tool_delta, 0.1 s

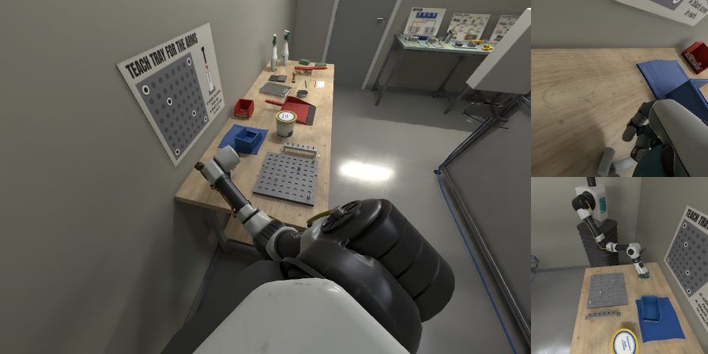R -174 619 530, 0 100 0, -30 0 95, 24, tips 17 20 106, 16 74 108, 7 43 75, -10 40 66, -21 39 59. Base. Head -43 50. Camera 1542, 0 77 64, 100 0 0

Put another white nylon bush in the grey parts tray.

R502500504500500499499t499500500i500500500m500500499r500501499l500500500 B500500500
